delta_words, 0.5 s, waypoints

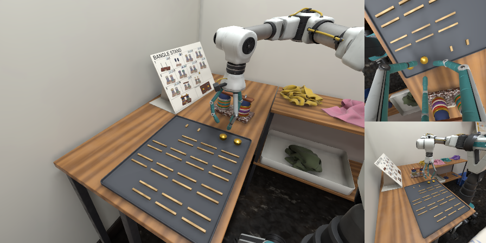R 177 402 587, 0 100 1, -12 -1 99, 50, tips 0 -32 200, 27 16 199, -27 16 200. Camera 485, 1 56 83, 100 -1 0

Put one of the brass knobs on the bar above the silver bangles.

R left 3 down 22 near 9 ccw 1 close 1t500500500i500500500m500500500
